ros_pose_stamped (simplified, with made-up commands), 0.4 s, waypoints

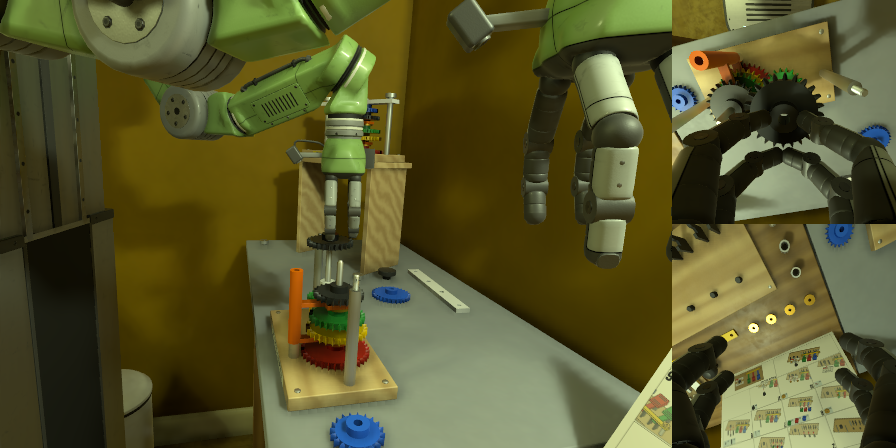R 486 -305 298, 9 -2 -100, 21 98 0, 100, tips 18 -58 146, 18 58 146, -18 58 146, -18 -58 146. L 340 80 199, 3 0 -100, 1 100 0, 21, tips 19 18 146, 18 -19 146, -18 -7 142, -18 5 142. Base. Camera 320 -546 335, 2 98 -20, 100 0 5
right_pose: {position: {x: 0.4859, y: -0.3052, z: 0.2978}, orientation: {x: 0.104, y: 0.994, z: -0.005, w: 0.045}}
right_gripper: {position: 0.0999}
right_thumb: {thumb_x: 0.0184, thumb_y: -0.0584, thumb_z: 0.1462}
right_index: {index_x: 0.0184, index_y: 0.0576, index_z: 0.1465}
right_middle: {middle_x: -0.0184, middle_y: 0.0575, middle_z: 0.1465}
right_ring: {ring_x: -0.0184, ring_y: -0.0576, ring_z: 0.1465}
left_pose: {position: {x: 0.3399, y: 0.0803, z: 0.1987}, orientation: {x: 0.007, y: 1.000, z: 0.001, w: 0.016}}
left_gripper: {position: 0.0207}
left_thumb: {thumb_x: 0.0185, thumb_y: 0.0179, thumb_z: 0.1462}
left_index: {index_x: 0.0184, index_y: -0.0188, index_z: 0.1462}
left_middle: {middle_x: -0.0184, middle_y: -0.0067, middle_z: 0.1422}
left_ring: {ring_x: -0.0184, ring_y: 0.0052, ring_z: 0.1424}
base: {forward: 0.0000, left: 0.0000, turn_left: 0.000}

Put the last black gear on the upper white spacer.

right_pose: {position: {x: 0.4856, y: -0.3052, z: 0.2980}, orientation: {x: 0.104, y: 0.994, z: -0.005, w: 0.044}}
right_gripper: {position: 0.1001}
right_thumb: {thumb_x: 0.0184, thumb_y: -0.0580, thumb_z: 0.1459}
right_index: {index_x: 0.0184, index_y: 0.0575, index_z: 0.1470}
right_middle: {middle_x: -0.0184, middle_y: 0.0575, middle_z: 0.1470}
right_ring: {ring_x: -0.0184, ring_y: -0.0575, ring_z: 0.1470}
left_pose: {position: {x: 0.3391, y: 0.0799, z: 0.1908}, orientation: {x: 0.006, y: 1.000, z: 0.001, w: 0.017}}
left_gripper: {position: 0.0062}
left_thumb: {thumb_x: 0.0185, thumb_y: 0.0042, thumb_z: 0.1410}
left_index: {index_x: 0.0184, index_y: 0.0010, index_z: 0.1388}
left_middle: {middle_x: -0.0184, middle_y: 0.0002, middle_z: 0.1393}
left_ring: {ring_x: -0.0184, ring_y: -0.0016, ring_z: 0.1394}
base: {forward: 0.0001, left: 0.0000, turn_left: 0.000}
